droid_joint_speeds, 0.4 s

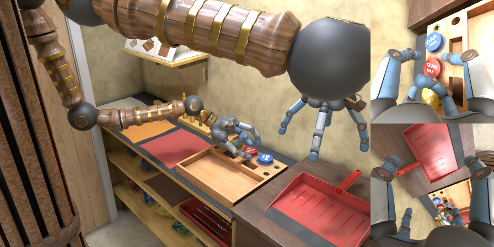R joints 77 80 -100 106 78 -84 -80, 597 -493 1074, 0 0 -100, -35 94 0, 195, tips 0 -109 179, 109 0 179, 0 109 179, -109 0 179. L joints -34 6 4 89 20 -49 59, 657 -180 867, 49 -58 -65, -79 -61 -5, 75, tips 0 45 179, 50 0 179, 0 -49 182, 26 0 114. Torso joints 521. Base. Camera -171 -857 1531, 54 71 -46, 78 -63 -5

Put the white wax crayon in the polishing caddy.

[-0.06, -0.03, 0.00, 0.08, -0.04, -0.01, 0.08, 0.14, 0.000, 0.032, 0.001, -0.042, 0.000, 0.001, 0.000, -0.042, 0.001, 0.042, 0.000, 0.001, 0.01, -0.02, 0.00, 0.22, -0.05, -0.19, 0.08, 0.63, 0.000, 0.000, 0.000, 0.000, 0.000, 0.000, 0.000, 0.006, -0.003, 0.000, 0.000, 0.000, 0.000, 0.000, 0.000, 0.000]
